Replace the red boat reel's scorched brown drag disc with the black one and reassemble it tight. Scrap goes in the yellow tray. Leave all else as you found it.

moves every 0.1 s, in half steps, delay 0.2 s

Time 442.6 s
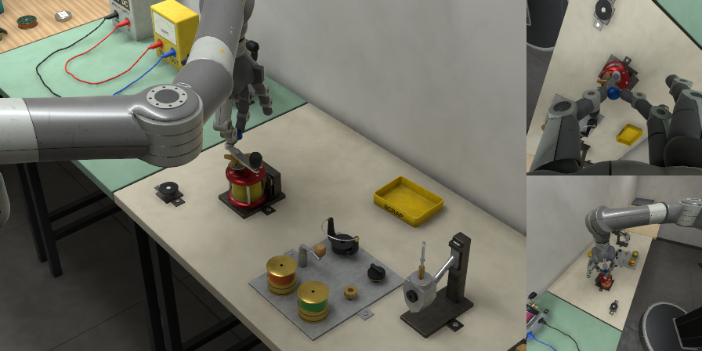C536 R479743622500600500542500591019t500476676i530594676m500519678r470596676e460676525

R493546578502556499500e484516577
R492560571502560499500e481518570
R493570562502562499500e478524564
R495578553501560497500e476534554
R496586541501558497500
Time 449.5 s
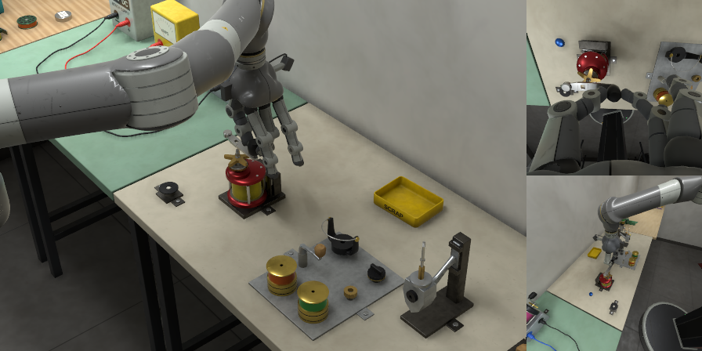C536 R489740604500600500562500421021t500477676i530595676m500521678r470594676e460653511

R498492490500504500500
R495484478500510500500
R491480460500526500500
R488482448500540500500
R487500442500554500500e488470453
R486522445501564502500
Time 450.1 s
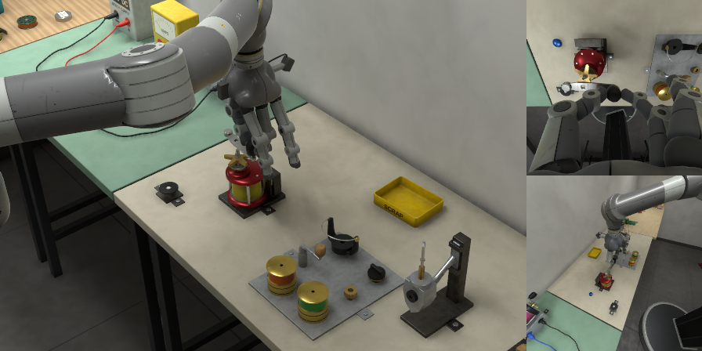C536 R487737596501600500546500411021t500477676i530595676m500521678r470594676e458647504

R489544455501568502500
R493558466498570501500e496492491
R494566476498570501500e501504502
R495570483500570500500e503508507
R497572488500568500500e506512513
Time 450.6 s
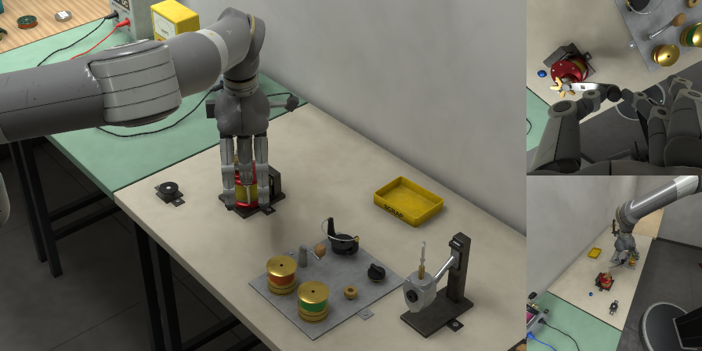C536 R485747585500600500489500401021t500477676i530595676m500521678r470594676e456644497

R499576492500566500500e508520518
R499580494500562500500e509526520
R499578494500556500500e510528522
R498566496499542498500e508526518
R499550498499528498500
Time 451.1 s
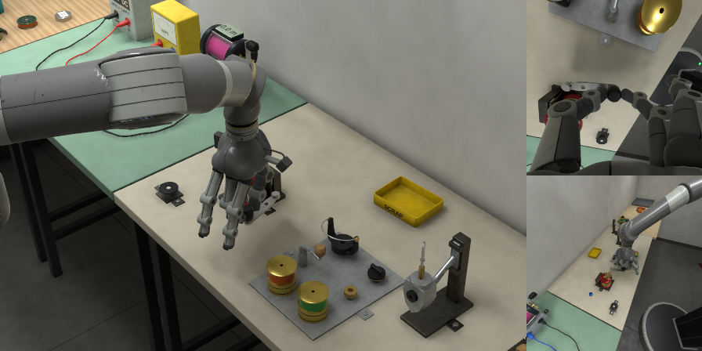C536 R484769582499600500432499427021t500477676i530595676m500521678r470594676e459650502

R498530501502514499500
R500512500502504499500
hold
hold
Rt500509497m500487496
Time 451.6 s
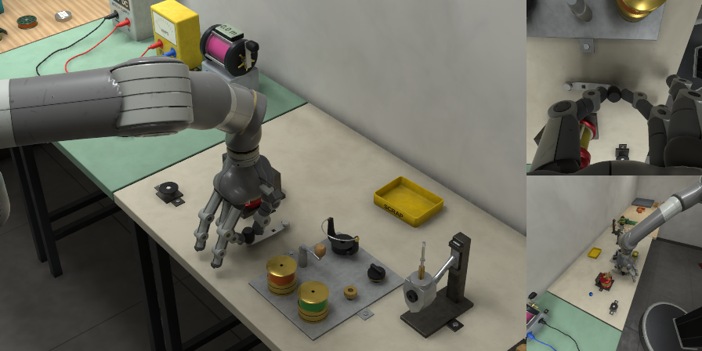C536 R484779582500600500419500441021t500477676i530595676m500521678r470594676e459653504

R498500501t500503499m500496499
Rt500499500m500501500
R498496501t500498500m500502500
R499478498t500497500m500503500
R500462500t500496500m500504500
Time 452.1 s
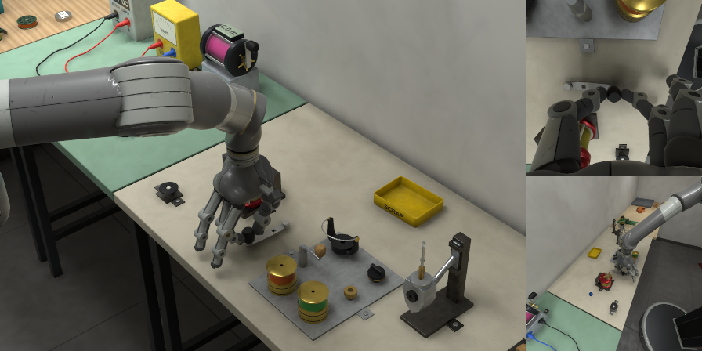C536 R484779582500600500419500441024t500475676i530595676m500522678r470594676e459653504

R500470500t500492500i500514492m500508500r500513493
Ri500519489r500522488
Ri500519488
Ri500515489r500513492
Ri500511492r500510492
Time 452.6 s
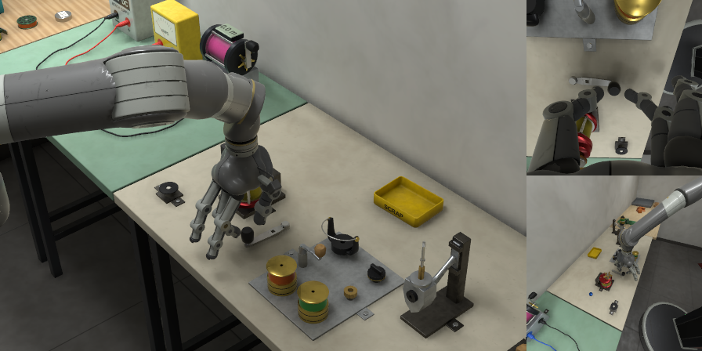C536 R484773582500600500420500441039t500468676i530610668m500530678r470610668e459649504

Rt500491503m500509503r500508494
Rt500472506i500503497m500528505
Rt500454503i500501499m500546502r500503498
Rt500451497i500502498m500547497r500501499
Ri500505496m500532495
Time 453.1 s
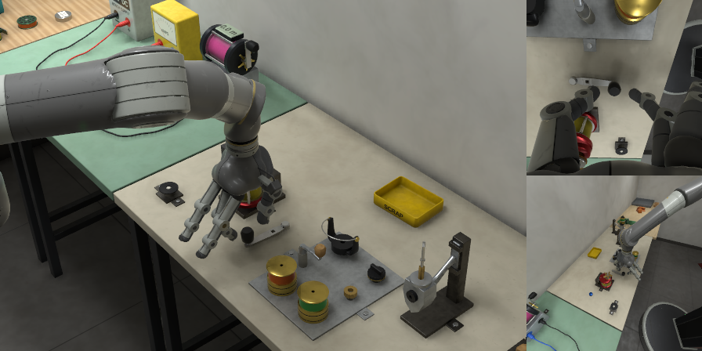C536 R484773582500600500420500441076t500451681i530622660m500550683r470624658e459649504

hold
Rt500491497i500502498r500502498
hold
Rt500502499m500497500
R499494503t500511500m500489500
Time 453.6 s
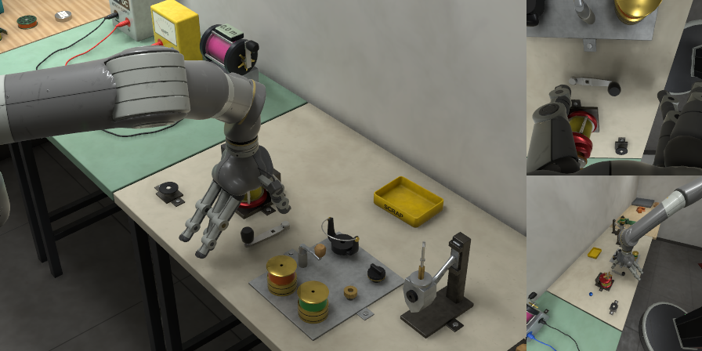C536 R484773582500600500420500441152t500409677i530625657m500590679r470623659e459649504

R497486508t500511499m500489499
R494476516t500510499m500490499e499490507
R493466523t500508499m500490499e498486510
R492460526t500507500m500488500e496478515
R492458527t500506500m500488500e496476519
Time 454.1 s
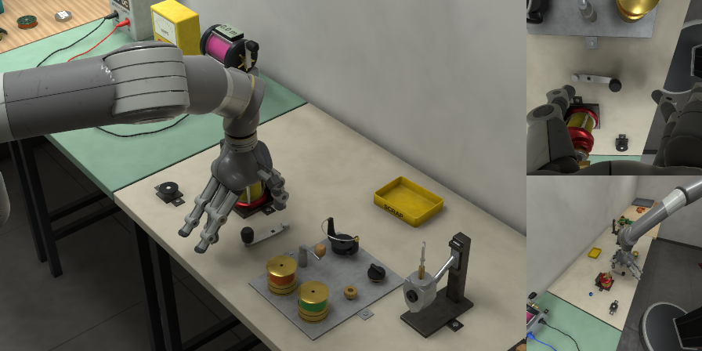C536 R483769584500600500420500441131t500421676i530624657m500576678r470622659e458646505

R491458530500498500500t500507500m500488500e496478515
R491458530t500507500m500488500
R491460528t500508500m500488500
R491460530500498500500t500508500m500495500
R492462532t500509500m500495500
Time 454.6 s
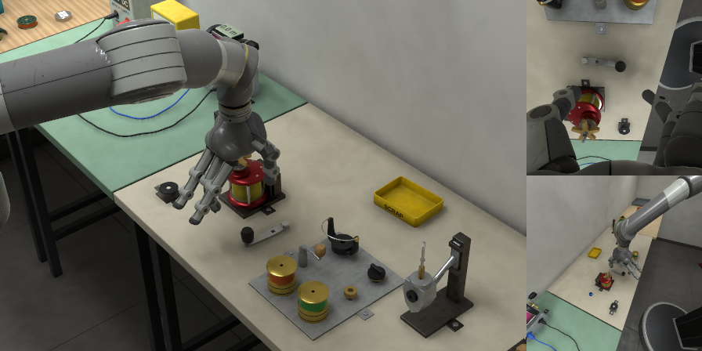C536 R481758592500600500420500440103t500431676i530624657m500557678r470622659e457639510

R490466533t500509500
R489472535t500510500
R489482535500498500500t500501500m500494500r500502498e500500524
R491502530t500511499i500495504m500477497r500499500e504514520
R495520522t500502499i500500499m500501500r500502498
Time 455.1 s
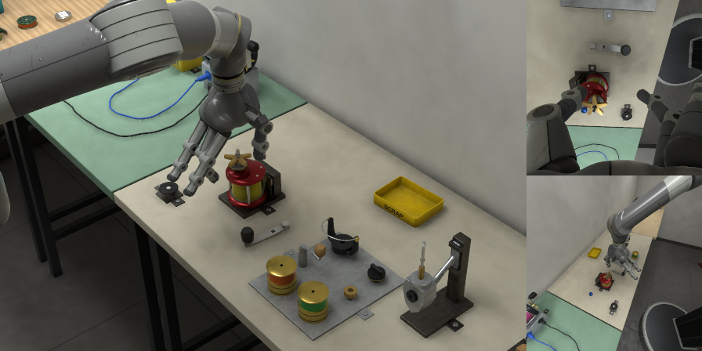C536 R478748602500600500421500439083t500443676i530624657m500550678r470622659e455635516

R499530512t500503500i500501499
R498530505500500500500
R498524501r500505496
R499516498r500505496
hold
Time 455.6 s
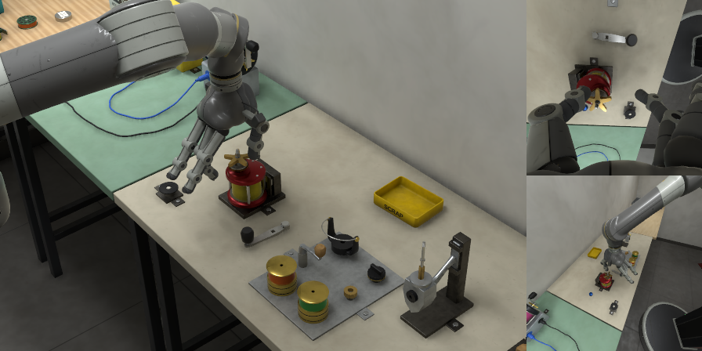C536 R477754606500600500421500439079t500447676i530624657m500549678r470621660e457640520

Rr500501499
Rr500501499
hold
R499500503r500502498
R497502517
R494502531
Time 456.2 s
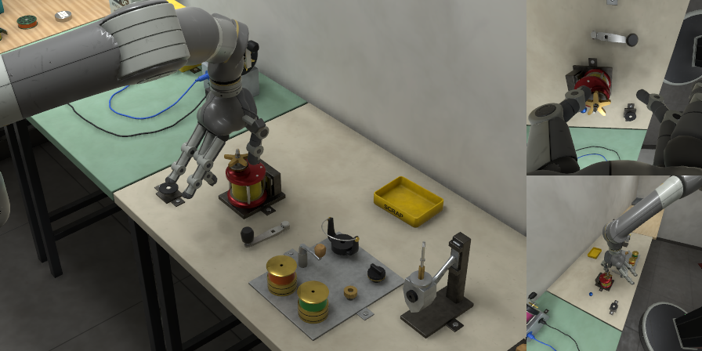C536 R477756605500600500421500439080t500447676i530624657m500550678r470623658e457640520

R489502535
R482500534
R469498529e498502521
R457498521
R450498505t500501499
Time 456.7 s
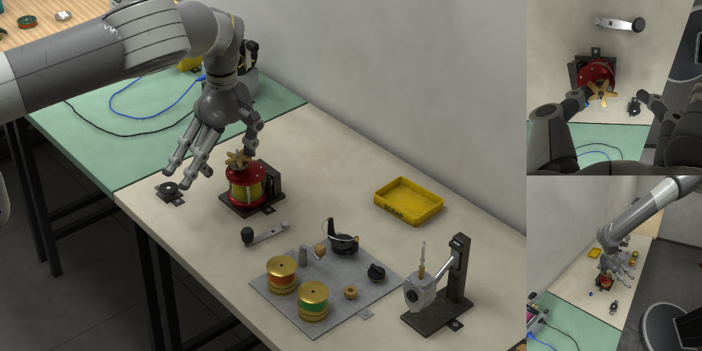C536 R471756614500600500421500439080t500446676i530624657m500550678r470623659e456641528

R450498487
R460498470
R473500455e499484463
R495500450t500503500
R513500450
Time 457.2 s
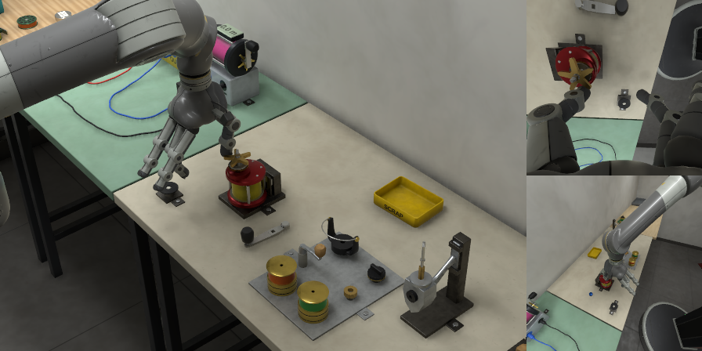C536 R461756609501600500421501438081t500446675i530624657m500550678r470623659e455636524

R530500460
R544500472
R551500491e506518489
R549500511e508524503
R542500530t500498500e506522524
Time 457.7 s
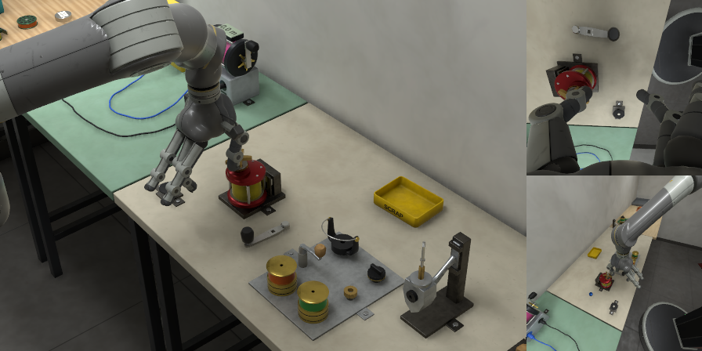C536 R470756600500600500421500438077t500450675i530624657m500550678r470623659e456637516

R528500544t500497501e505522537
R508500551e502514543
R490498551t500497501
R470500542t500497500
R458500529
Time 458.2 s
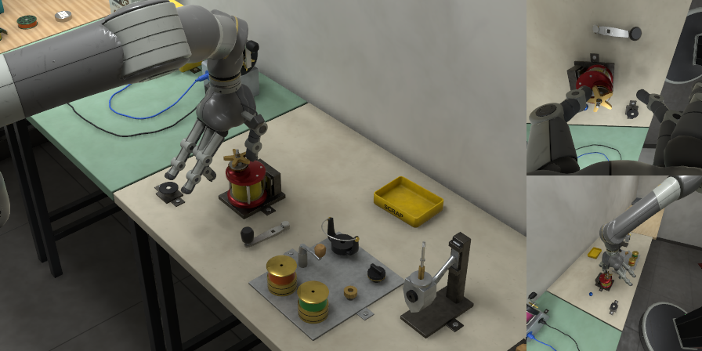C536 R475755611500600500421500439079t500448676i530624657m500550678r470623659e457641525

R450498511
R450498491e497486493
R457498473t500502500
R469500459
R487500451t500503500
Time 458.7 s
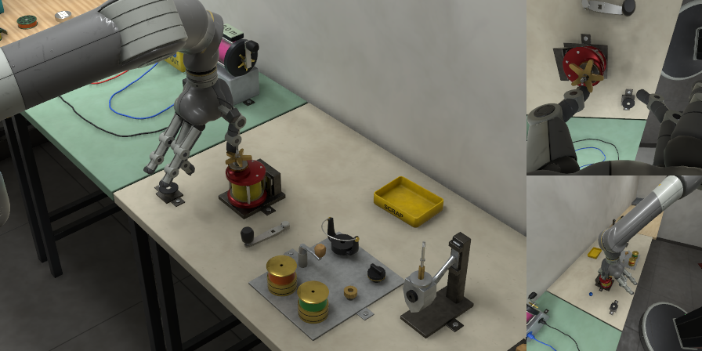C536 R462755611500600500421500439082t500444676i530624657m500550678r470623659e455637527

R508500448t500504500
R526500456
R542500466e505510467
R551500486e507518482
R551500506e507520501
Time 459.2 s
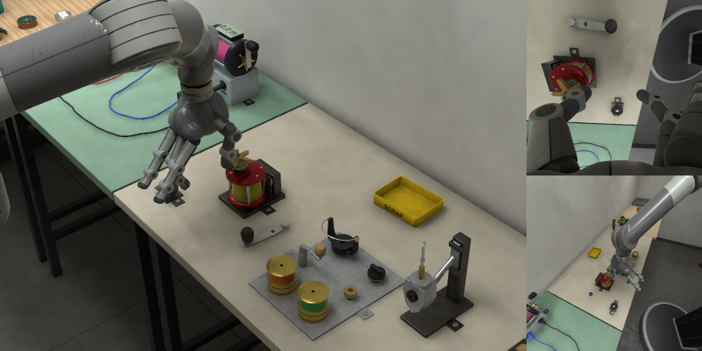C536 R468755600500600500421500438078t500449676i530624657m500550678r470623659e455635516

R544500526e505520522
R531500541t500498500e505520535
R513500549e503516540
R497498552t500497500
R476500545t500497500
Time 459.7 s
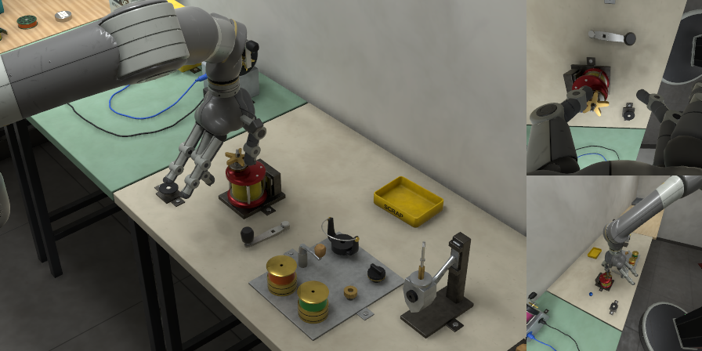C536 R476755608500600500421500439077t500450676i530624657m500550678r470623659e457641522

R461500535t500497500
R450498516
R448498497
R455500478e498486481
R466500463t500502499
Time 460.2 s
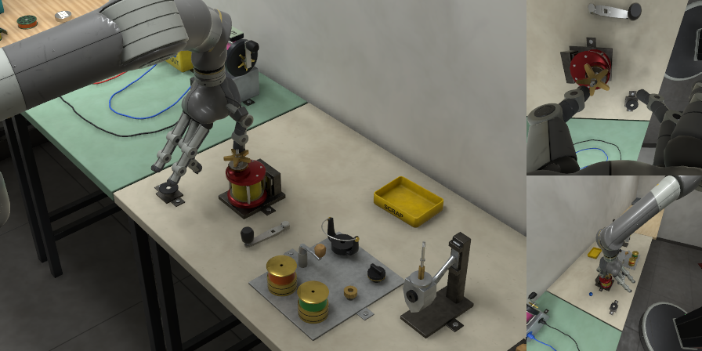C536 R466755615500600500421500439082t500445676i530624657m500550678r470623659e455638529

R483500453
R501498447t500503500
R520500452t500503500
R537500464e504508465
R548500481
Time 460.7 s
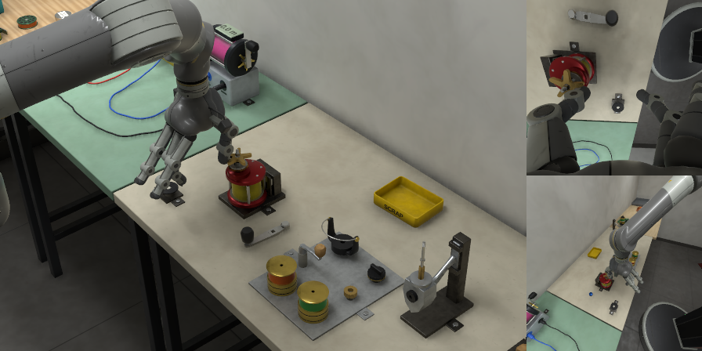C536 R464755602500600500421500438079t500448675i530624657m500550678r470623659e455634519

R552500499
R546500519
R536500537
R519500548t500498501e504520540
R501500552t500497501e502516543
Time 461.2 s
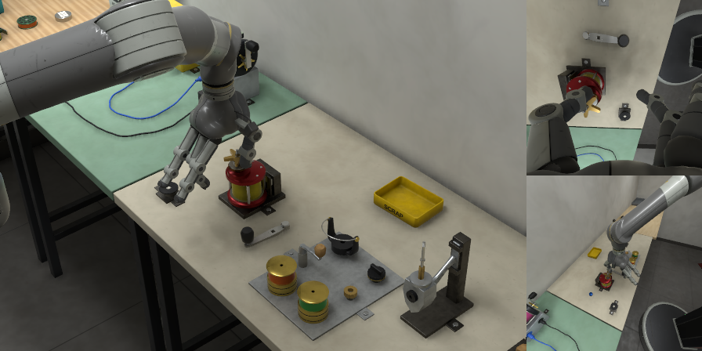C536 R475755604500600500421500439077t500450675i530624657m500550678r470623659e456639520

R480498548e498506540
R464500538t500498500e496498530
R454500520e495490518
R449498503e494484505
R451498484e495480489
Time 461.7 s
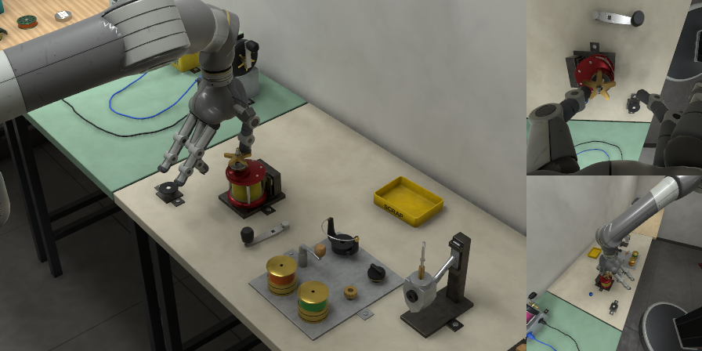C536 R470755615500600500421500439081t500446676i530624657m500550678r470623659e456640529

R461500467e498480475
R480500454t500502500e499484463
R495500450t500503500
R516500451
R532498459t500503500
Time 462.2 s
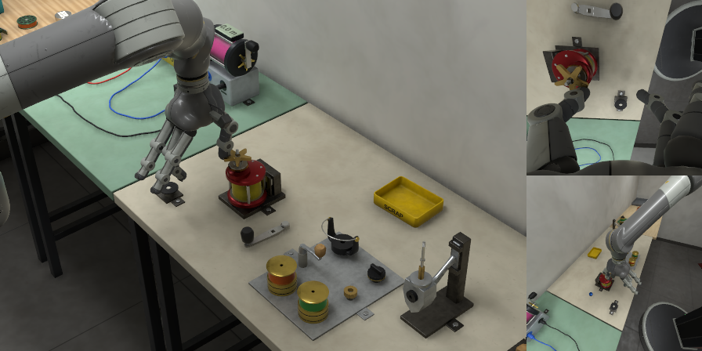C536 R462755606501600500421501438081t500446676i530624657m500550678r470623659e455635522

R546498475
R551500492
R548502514e509524509
R541500532t500498500e509528525
R525500546
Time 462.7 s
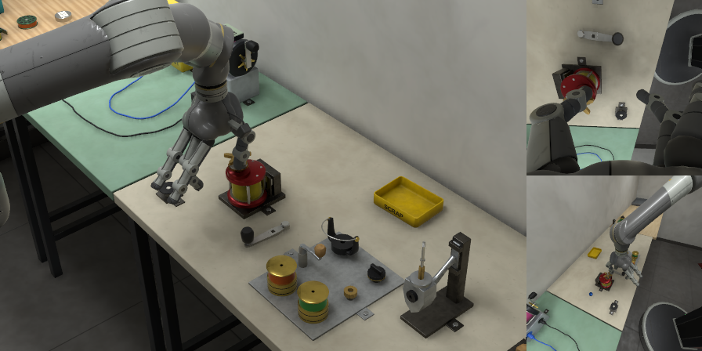C536 R474755602500600500421500439077t500450676i530624657m500550678r470623659e456637517

R506500552t500497500
R484500549t500497500
R472500536
R480498520t500499500
hold
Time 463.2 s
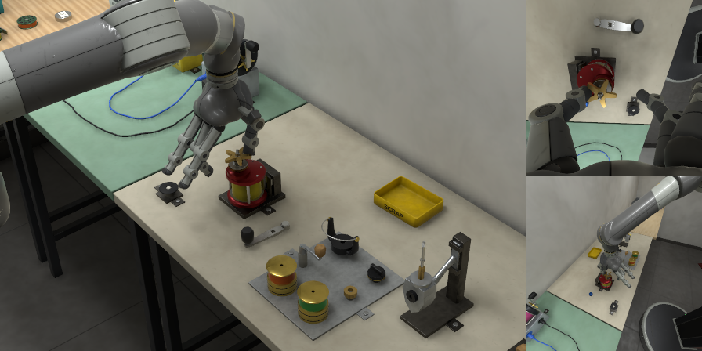C536 R472755614500600500421500439080t500447676i530624657m500550678r470623659e456640528

hold
hold
R506500504500498500500t500504500m500496499r500502498
R512500508500496500500t500510491m500488488
R517500508500496500500t500512488m500488487
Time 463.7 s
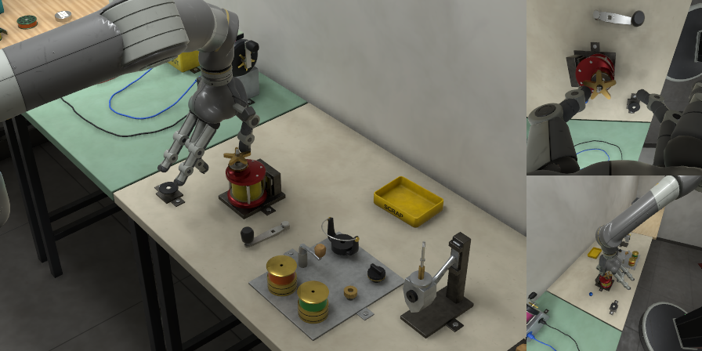C536 R473755615500600500421500438079t500448676i530624657m500550678r470623659e456640529

R517500508500496500500t500512484m500489485
R515502509t500510493m500497500r500502498e504518505
R510506509500498500500t500510498i500495504m500486498r500499500
R509510505t500497502i500501500m500498497r500503497
R505512502t500496498
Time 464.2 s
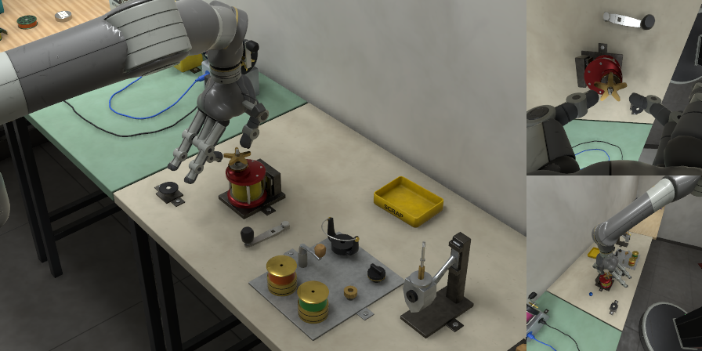C536 R477755617500600500423500436044t500466662i530623658m500533666r470620661e457644530

R503512501t500497496m500505497
R501510502t500500498r500503497
R500506500t500501498r500503497
hold
Rr500503497
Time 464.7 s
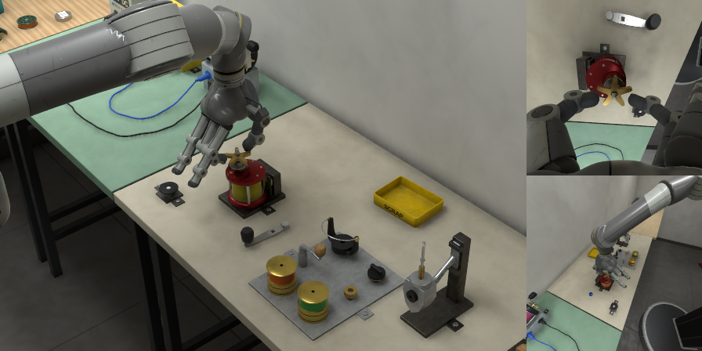C536 R478758617500600500424500436045t500464658i530625657m500533660r470619662e457646531

hold
Rr500503497
R500500500r500507494
Rt500502500m500496500
Rt500510500m500488500
Rt500512500m500488500
Rt500512500m500488500
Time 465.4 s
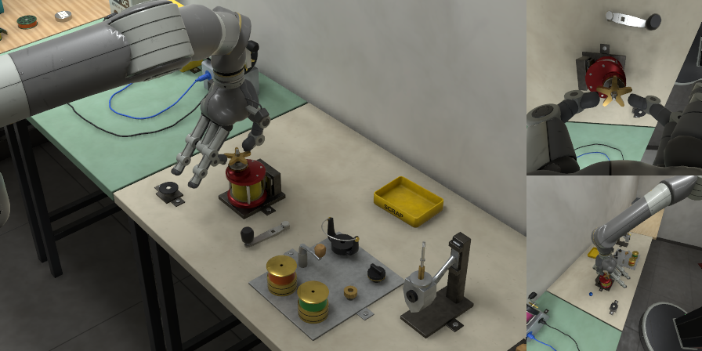C536 R478758617500600500424500436038t500467658i530625657m500529660r470624658e457646531

Rt500509500m500495500
Rt500496500m500498499
Rt500498498i500496504m500494496r500498502
Rt500501497i500493506m500489494r500494505
R500500500500498500500t500505497i500493506m500488494r500490508
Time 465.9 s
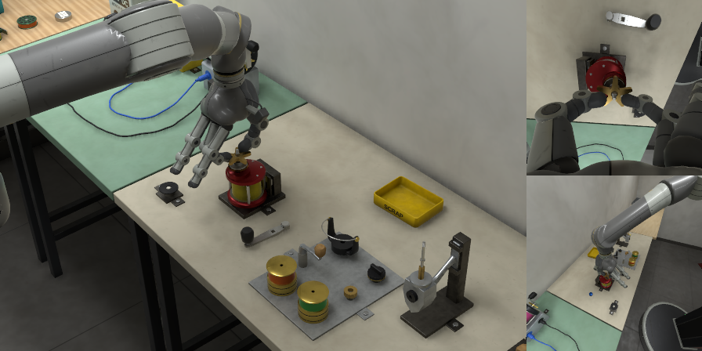C536 R478758617500600500424500436022t500474657i530623658m500519659r470624658e457646531

R500498500500484500500t500506497i500492506
R500498500500470500500i500492506r500492506
R500498500500466500500t500509497i500492506m500487495r500492505
R500496500500470500500i500492505r500492505
R498494501500478500500i500492505m500486494r500492505
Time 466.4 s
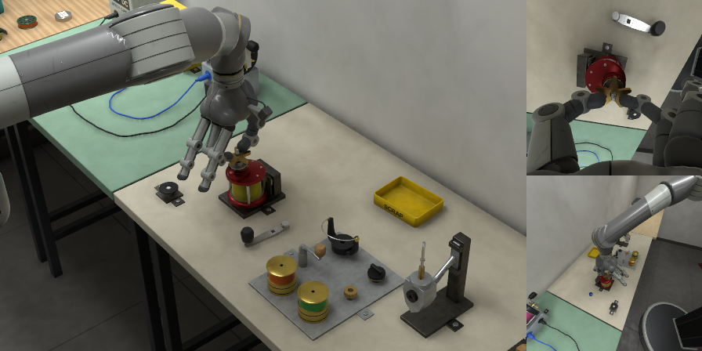C536 R478758617500600500436500423019t500475657i530612667m500518659r470611667e458647530

R498490501500488500500t500509496i500493504m500485493r500492505
R501484502500504500500i500493504r500492505e500498496
R501478502500518500500e497488499
R501474502500528500500i500495502m500484493r500496502
R499472503500532500500
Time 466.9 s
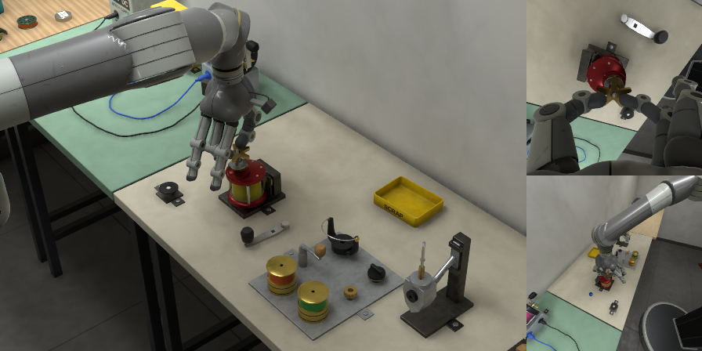C536 R478755617500600500440500420019t500476657i530601674m500518660r470600675e458646529

R501480502500520500500i500496501r500499500
R500492500i500496502r500499500
hold
Rr500497501
hold
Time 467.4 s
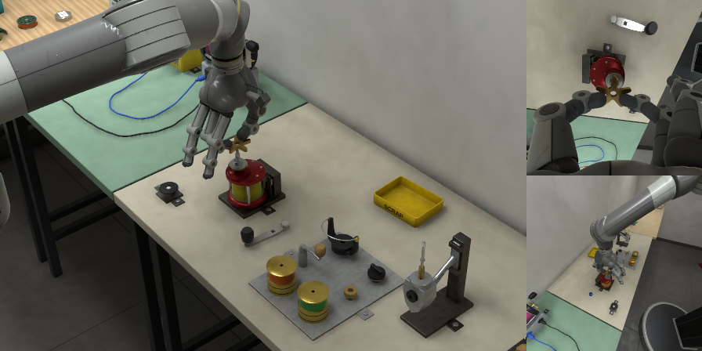C536 R478751617500600500428500430018t500476658i530595676m500517660r470597676e456642529

R493494490
R487492475500502500500
R477500453500504500500
R467516436500504500500e501486447
R464540429501506502500
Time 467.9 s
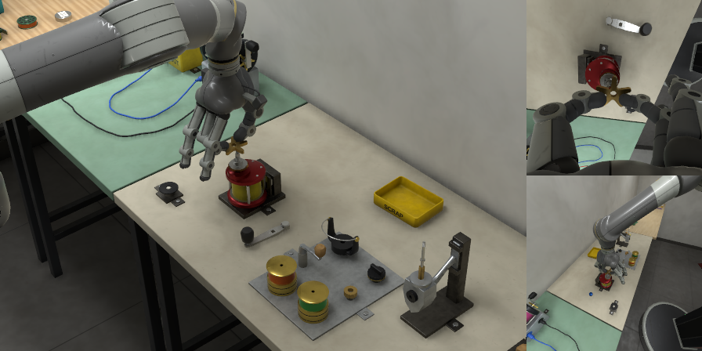C536 R475750612501600500427500431018t500476658i530594677m500517660r470595676e456638525

R464560429501508502500
R464576435498508501500t500508496m500487493e507520466
R469584444498506501500m500485493e510534474
R476590456501506502500e512542482
R483590466500506500500e512548492
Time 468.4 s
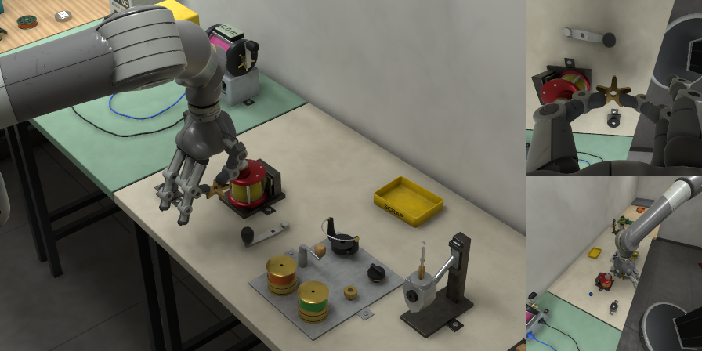C536 R465768593500600500423500436018t500476658i530594677m500517660r470595676e457642513

R488580477e511548504
R492562488500502500500e508540508
R498536496e504524505
R500514500e502512504
R500504500
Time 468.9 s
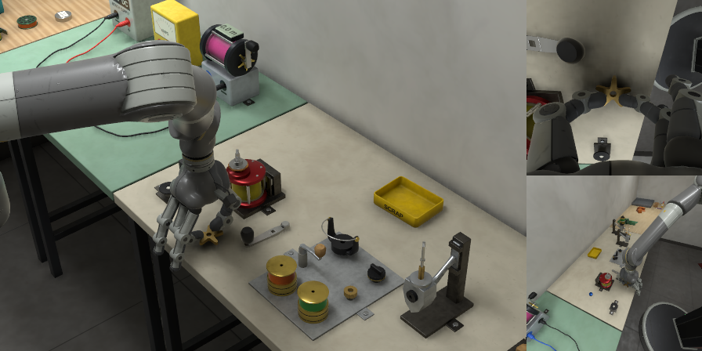C536 R462787588500600500421500439018t500475658i530594677m500517661r470595676e460653513

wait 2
Rt500507496m500488494
R499496498t500502499m500496498
Rt500499500m500501500
Rt500498500m500502500
R501492502t500497500m500503500
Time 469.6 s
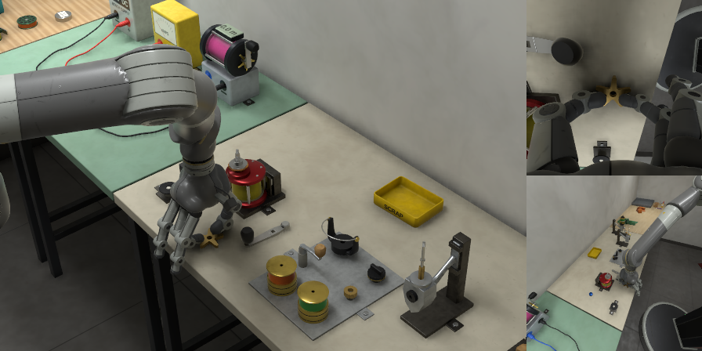C536 R462787588500600500421500438019t500475658i530594677m500518661r470595676e460653513

R501482502t500496500m500504500
R502462504i500502499m500504500r500502499
R505442506t500501500i500514493m500504500r500514493e492462492
R508424514i500519489m500502499r500520489e490454491
R511414519i500522486r500519488e487448495
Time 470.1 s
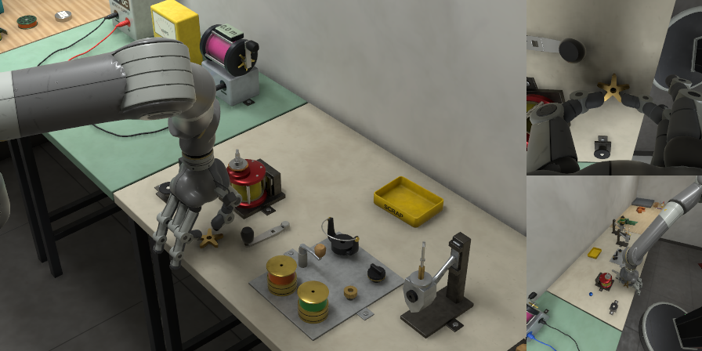C536 R463781588500600500421500439028t500471658i530595676m500523661r470596676e459647512

R514408527i500515489r500514490e485446500
R517408529i500511491r500511491e485452505
R521410532i500506495e484456509
R523412538i500504497r500504496e486462517
R526414543i500502498r500502498e488468523
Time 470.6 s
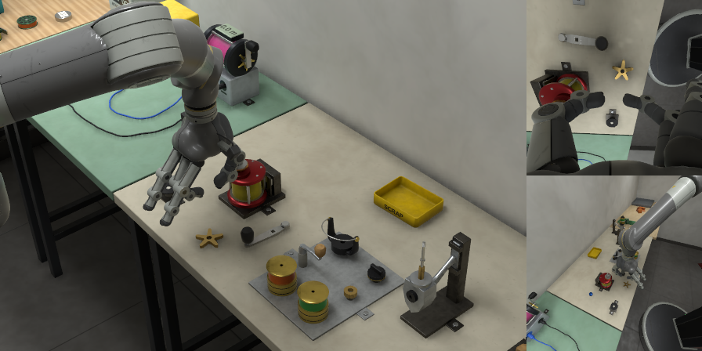C536 R467756595500600500421500439027t500473658i530621660m500524660r470621660e455633512

R528422549e491478528
R532448552e497496538
R533476555e503514547
R530520548i500503497e510532548
R523558538i500503497e517550543
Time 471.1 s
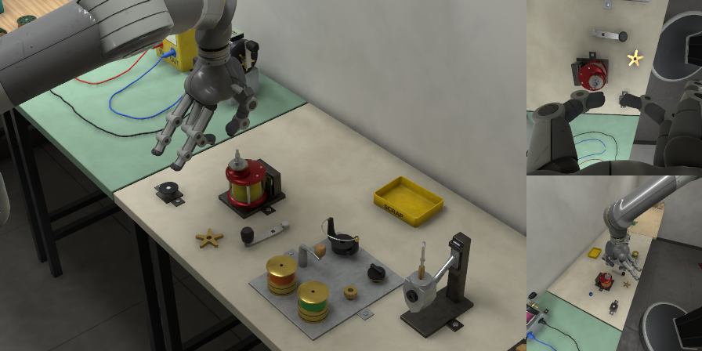C536 R474737608500600500421500439027t500473658i530620661m500524660r470624657e453630521

R515580524i500503497e516556532
R508586512i500503497e514554522
R502576505i500503497e512548512
R501558502i500503497e509536509
R500536500i500504496
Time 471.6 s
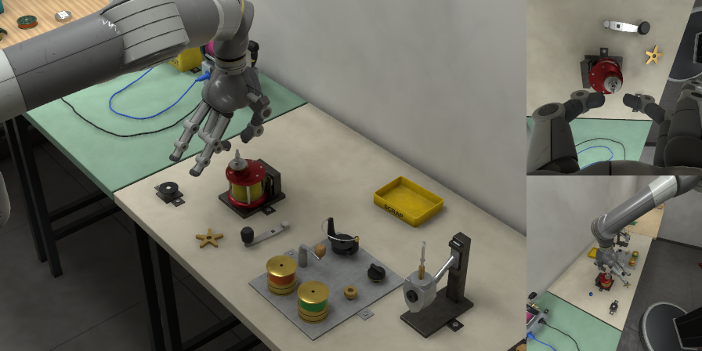C536 R479754616499600500421499438027t500473658i530617664m500524660r470624657e457644530

R499518498
Ri500506495
hold
hold
Rt500505500i500508493m500495500
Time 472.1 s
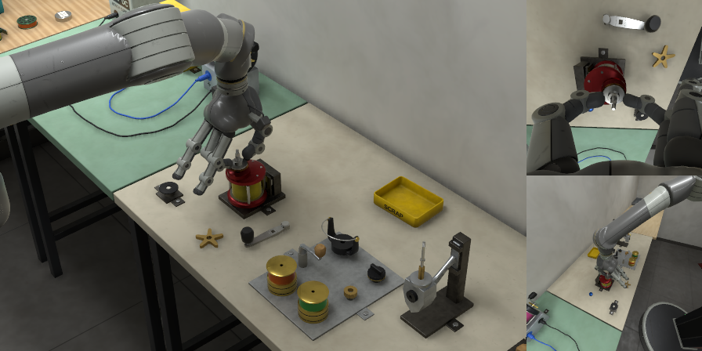C536 R479761616500600500421500438027t500473658i530616664m500524660r470624657e457647530

Ri500507494
Rt500505500m500495500
Rt500504500m500495500
Rm500495500
Rt500498500m500499500
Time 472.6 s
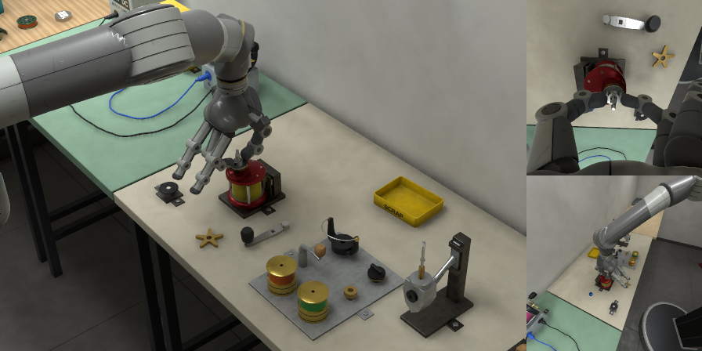C536 R479761616500600500421500439017t500478658i530624658m500518660r470624657e457647530

Rt500501498i500499501m500496497r500498502
Rt500504497i500495504m500492495r500495505
Rt500506496i500491508m500490494r500492506
Rt500504498m500493497r500492506
Rt500503499i500492506m500496499r500492506
R500500500i500495504r500492505
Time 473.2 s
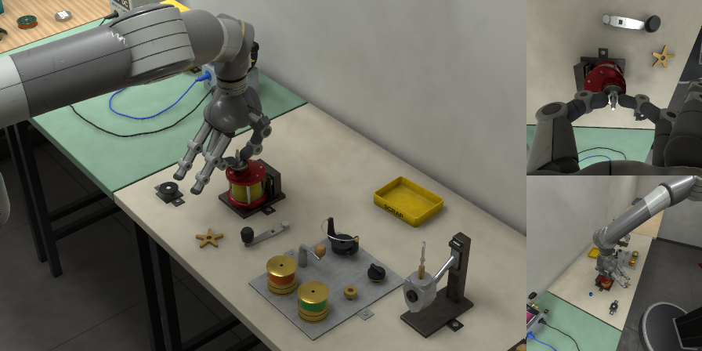C536 R479761616500600500421500439013t500479657i530617663m500516659r470616664e457647530

R500498500t500502500m500497500r500492505
R500496500i500499500m500497499r500496502
R500492500t500503500i500503497m500496499r500501500
R500488500t500503499m500495498r500503499
R500480500t500504498r500501500
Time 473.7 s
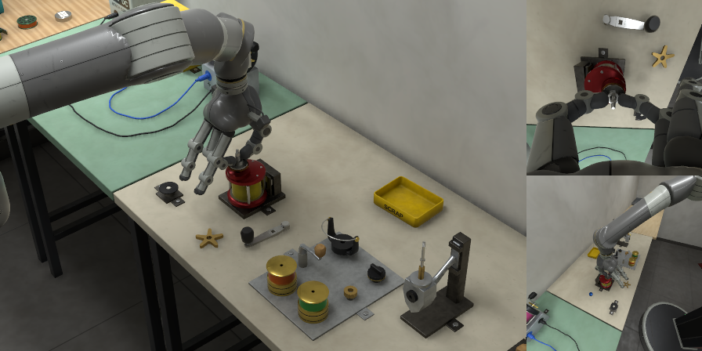C536 R479760616500600500421500439013t500479657i530611668m500515659r470608669e457646530

R500472500t500505498i500505496m500493497r500498501
R500466500i500504497
R500464500m500492496r500497502
R500466500t500506497i500503498m500491496r500495503
R498472501i500502499m500490495r500494503e498490495
